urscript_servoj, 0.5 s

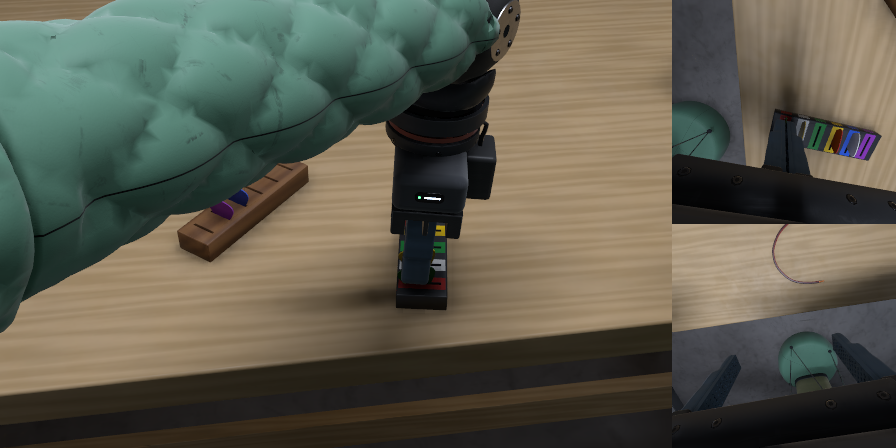R joints 104 23 -83 108 -74 97 -93, 638 71 217, 0 0 -100, 0 -100 0, 110. L joints 118 61 -123 112 96 -80 121, 712 388 35, 1 6 -100, 96 -28 0, 1. Torso joints 479. Camera 250 529 463, 77 -13 -63, -19 -98 -3
servoj([1.8199, 0.4079, -1.4563, 1.8926, -1.2915, 1.6955, -1.6254]) # right
rq_move(0) # right
servoj([2.0663, 1.0654, -2.1478, 1.9574, 1.6777, -1.3903, 2.1044]) # left
rq_move(254) # left
set_torso([0.479])

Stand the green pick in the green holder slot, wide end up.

servoj([2.0791, 1.0671, -2.1350, 1.9575, 1.6908, -1.4111, 2.1022]) # left
